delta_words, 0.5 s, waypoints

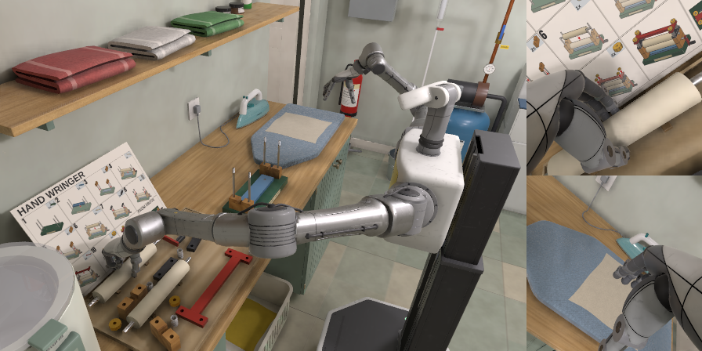R 352 641 1626, 0 100 0, -94 0 35, 104, tips 9 -10 133, 25 112 135, 7 113 135, -11 113 131. L -372 850 801, -1 100 0, 91 1 -42, 39, tips 14 -23 134, 26 -78 135, 7 -78 135, -11 -44 70. Base. Camera 1747, 1 54 84, 100 -3 0

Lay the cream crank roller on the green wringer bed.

R left 1 tipaway 0 L right 3 up 50 away 4 tipaway 1 close 15t502472492i499515497m499514496r500499494 B500499500
